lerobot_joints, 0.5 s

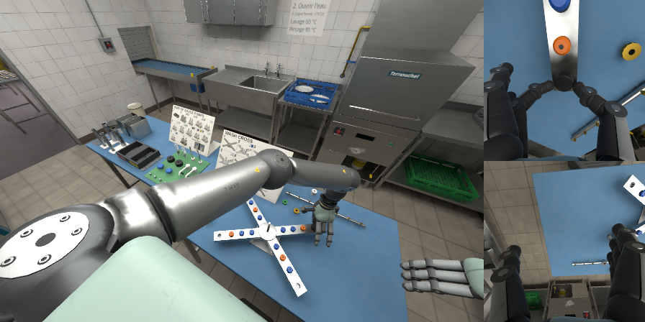R joints 139 62 -133 132 -78 17 63, 397 -324 335, 0 0 -100, 0 100 0, 126, tips 0 -75 145, 23 74 147, 0 74 147, -23 74 147. L joints 81 -15 -119 40 -65 19 -2, 570 -81 88, -8 -5 -99, 88 46 -10, 26, tips 0 22 145, 23 -78 145, 0 -22 146, -23 -81 144. Torso joints 914. Base. Head 30 43. Camera 127 38 786, 63 37 -69, 50 -86 0
{"right_j1.pos": 139.3, "right_j2.pos": 62.2, "right_j3.pos": -133.3, "right_j4.pos": 131.6, "right_j5.pos": -77.8, "right_j6.pos": 16.8, "right_j7.pos": 62.7, "right_grip.pos": 100, "right_thumb_x.pos": 0.0, "right_thumb_y.pos": -75.3, "right_thumb_z.pos": 145.1, "right_index_x.pos": 23.0, "right_index_y.pos": 73.7, "right_index_z.pos": 146.7, "right_middle_x.pos": 0.0, "right_middle_y.pos": 73.7, "right_middle_z.pos": 146.7, "right_ring_x.pos": -23.0, "right_ring_y.pos": 73.7, "right_ring_z.pos": 146.7, "left_j1.pos": 80.8, "left_j2.pos": -15.2, "left_j3.pos": -118.8, "left_j4.pos": 39.7, "left_j5.pos": -65.2, "left_j6.pos": 19.5, "left_j7.pos": -1.9, "left_grip.pos": 21, "left_thumb_x.pos": 0.0, "left_thumb_y.pos": 21.6, "left_thumb_z.pos": 144.7, "left_index_x.pos": 23.0, "left_index_y.pos": -77.6, "left_index_z.pos": 145.4, "left_middle_x.pos": 0.0, "left_middle_y.pos": -22.5, "left_middle_z.pos": 146.3, "left_ring_x.pos": -23.0, "left_ring_y.pos": -81.4, "left_ring_z.pos": 143.6, "t1.pos": 914.1, "forward.pos": 0.0, "left.pos": 0.0, "turn_left.pos": 0.0, "pan.pos": 30.3, "tilt.pos": 43.4}

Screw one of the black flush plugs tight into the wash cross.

{"right_j1.pos": 139.2, "right_j2.pos": 62.3, "right_j3.pos": -133.4, "right_j4.pos": 131.6, "right_j5.pos": -77.7, "right_j6.pos": 16.6, "right_j7.pos": 62.7, "right_grip.pos": 100, "right_thumb_x.pos": 0.0, "right_thumb_y.pos": -75.3, "right_thumb_z.pos": 145.1, "right_index_x.pos": 23.0, "right_index_y.pos": 73.6, "right_index_z.pos": 146.8, "right_middle_x.pos": 0.0, "right_middle_y.pos": 73.6, "right_middle_z.pos": 146.8, "right_ring_x.pos": -23.0, "right_ring_y.pos": 73.6, "right_ring_z.pos": 146.8, "left_j1.pos": 75.8, "left_j2.pos": -6.3, "left_j3.pos": -101.1, "left_j4.pos": 49.3, "left_j5.pos": -69.0, "left_j6.pos": -0.6, "left_j7.pos": 49.8, "left_grip.pos": 26, "left_thumb_x.pos": 0.0, "left_thumb_y.pos": 25.8, "left_thumb_z.pos": 144.7, "left_index_x.pos": 23.0, "left_index_y.pos": -92.5, "left_index_z.pos": 136.8, "left_middle_x.pos": 0.0, "left_middle_y.pos": -24.6, "left_middle_z.pos": 146.2, "left_ring_x.pos": -23.0, "left_ring_y.pos": -96.9, "left_ring_z.pos": 134.1, "t1.pos": 915.0, "forward.pos": 0.0, "left.pos": 0.0, "turn_left.pos": 0.0, "pan.pos": 30.3, "tilt.pos": 43.4}
